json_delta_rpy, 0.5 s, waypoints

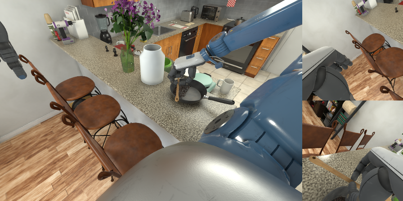R 428 -600 121, 11 7 -99, 84 53 13, 0, tips 24 55 154, 26 81 156, 9 64 89, -15 61 80, -31 59 72. L 694 -34 366, 0 0 -100, -100 0 0, 136, tips 21 15 175, 30 -149 177, 6 -149 178, -18 -150 173, -40 -147 146. Camera 114 -63 571, 51 -52 -69, -71 -70 0

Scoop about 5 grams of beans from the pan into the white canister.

{"right": {"position": {"x": -107.3, "y": -7.2, "z": -1.1}, "rotation": {"roll": 18.4, "pitch": 6.2, "yaw": 19.1}, "thumb": {"thumb_x": 1.5, "thumb_y": 11.3, "thumb_z": -6.0}, "index": {"index_x": 2.1, "index_y": -11.7, "index_z": -6.2}, "middle": {"middle_x": 0.0, "middle_y": -0.5, "middle_z": 0.7}, "ring": {"ring_x": -0.3, "ring_y": 0.1, "ring_z": 0.0}, "little": {"little_x": 0.8, "little_y": -0.5, "little_z": 0.4}}, "left": {"position": {"x": 0.4, "y": -0.2, "z": -0.3}, "rotation": {"roll": 0.1, "pitch": 0.0, "yaw": 0.0}}}
